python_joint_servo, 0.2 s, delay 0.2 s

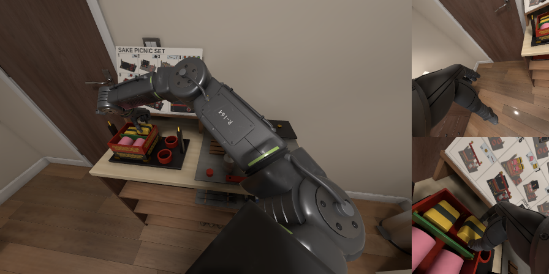R joints 110 12 -130 61 87 -77 96, 666 -179 946, -7 -7 -100, 64 -77 1, 28, tips 12 10 105, 13 64 105, 5 38 52, -9 35 47, -18 35 43. L joints 9 117 19 115 107 -70 33, 429 343 1162, 0 0 -100, -100 0 0, 81, tips 13 10 103, 18 -89 104, 3 -90 105, -11 -90 102, -24 -88 86. Torso joints 655. Base. Head -42 43. Camera 115 -55 1331, 54 -50 -68, -67 -74 0
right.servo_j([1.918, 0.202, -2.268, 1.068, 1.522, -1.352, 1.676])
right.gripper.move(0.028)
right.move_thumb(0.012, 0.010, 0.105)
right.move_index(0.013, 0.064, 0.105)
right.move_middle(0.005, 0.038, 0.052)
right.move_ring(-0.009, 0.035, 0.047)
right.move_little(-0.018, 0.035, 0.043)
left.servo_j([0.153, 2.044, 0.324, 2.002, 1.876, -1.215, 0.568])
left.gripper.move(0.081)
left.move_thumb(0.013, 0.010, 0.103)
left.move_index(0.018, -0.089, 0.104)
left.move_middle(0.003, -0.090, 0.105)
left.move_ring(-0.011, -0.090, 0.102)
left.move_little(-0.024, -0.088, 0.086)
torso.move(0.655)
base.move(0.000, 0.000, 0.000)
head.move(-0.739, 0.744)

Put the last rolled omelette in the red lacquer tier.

right.servo_j([1.901, 0.203, -2.273, 1.078, 1.504, -1.339, 1.701])
right.gripper.move(0.013)
right.move_thumb(0.013, 0.021, 0.103)
right.move_index(0.014, 0.053, 0.103)
right.move_little(-0.018, 0.035, 0.042)
left.servo_j([0.155, 2.044, 0.324, 2.003, 1.876, -1.216, 0.568])
head.move(-0.738, 0.744)
